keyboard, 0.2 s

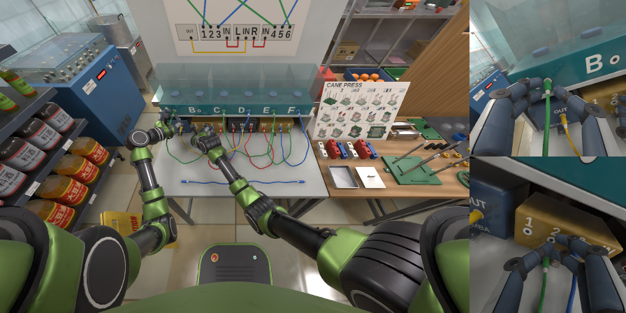R -176 626 617, -4 36 93, 90 -39 19, 0, tips 0 1 144, 12 19 147, -12 6 143. L -304 513 606, 0 14 99, 91 41 -6, 16, tips 0 17 146, 12 -17 147, -12 -16 147. Base. Head 0 55. Camera 1503, 0 82 57, 100 0 0

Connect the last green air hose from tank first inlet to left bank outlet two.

L> x16 thumb 0 -6 -1 index 0 -2 0 middle 0 8 -2
